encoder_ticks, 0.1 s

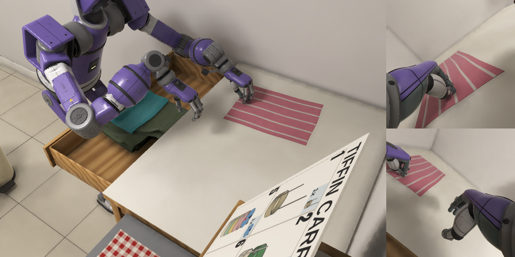R joints 99 28 -60 114 39 -96 59, 551 -35 915, 7 1 -100, 99 14 7, 47, tips 15 16 124, 21 78 125, 4 78 125, -13 78 122. L joints 66 36 -27 104 20 -69 32, 639 219 833, 28 0 -96, -96 0 -28, 0, tips 12 -52 121, 20 -48 124, 4 -53 125, -12 -47 122. Torso joints 327. Base. Camera 1135 -821 1744, -43 59 -68, 83 56 -3
3176,2370,1368,3348,2489,957,2720,47,15,16,124,21,78,125,4,78,125,-13,78,122,2800,2454,1740,3232,2281,1262,2417,0,12,-52,121,20,-48,124,4,-53,125,-12,-47,122,327,0,0,2048

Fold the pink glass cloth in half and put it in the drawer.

3176,2370,1368,3347,2489,957,2719,48,15,16,124,21,78,125,4,78,125,-13,78,122,2775,2462,1741,3296,2283,1204,2441,0,19,-72,109,20,-34,117,5,-44,121,-12,-47,122,327,0,0,2048
